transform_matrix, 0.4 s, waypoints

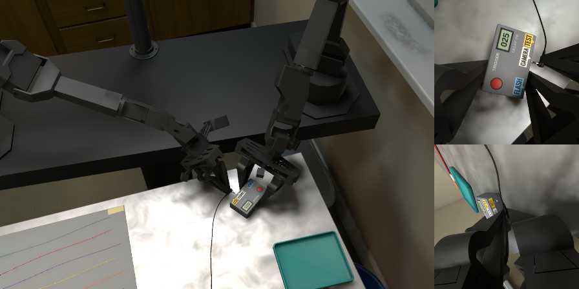R 338 154 21, 56 53 -64, -50 -40 -77, 6. L 361 211 14, 35 -40 -84, -75 -66 0, 49. Camera 808 79 861, -58 7 -81, 17 98 -3
right matrix: 0.662 -0.500 0.558 0.338 -0.748 -0.398 0.531 0.154 -0.043 -0.769 -0.638 0.021; gripper: 0.006
left matrix: 0.559 -0.750 0.353 0.361 -0.632 -0.661 -0.404 0.211 0.537 0.003 -0.844 0.014; gripper: 0.049

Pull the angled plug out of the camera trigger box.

right matrix: 0.662 -0.501 0.557 0.339 -0.748 -0.398 0.531 0.156 -0.044 -0.768 -0.638 0.020; gripper: 0.001
left gripper: 0.044
